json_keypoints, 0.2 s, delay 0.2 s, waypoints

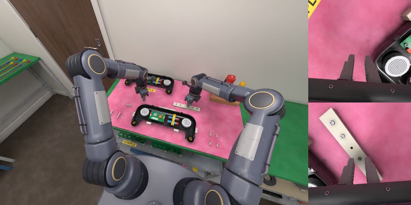R 583 -77 54, 0 0 -100, 87 -49 0, 20. L 527 246 77, 0 0 -100, -78 -62 0, 20. Base. Camera 45 22 716, 58 17 -80, 29 -96 0
{"right": {"points": [582.6, -77.3, 174.3, 565.1, -67.4, 54.3, 599.9, -87.0, 54.3]}, "left": {"points": [526.9, 246.0, 197.0, 511.1, 233.7, 77.0, 542.5, 258.7, 77.1]}, "base": [0.0, 0.0, 0.000]}

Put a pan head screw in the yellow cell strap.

{"right": {"points": [582.6, -78.4, 160.1, 565.4, -68.2, 40.1, 600.2, -87.8, 40.1]}, "left": {"points": [527.0, 245.6, 196.6, 511.6, 233.4, 76.6, 542.8, 258.4, 76.7]}, "base": [-0.3, 0.0, 0.000]}
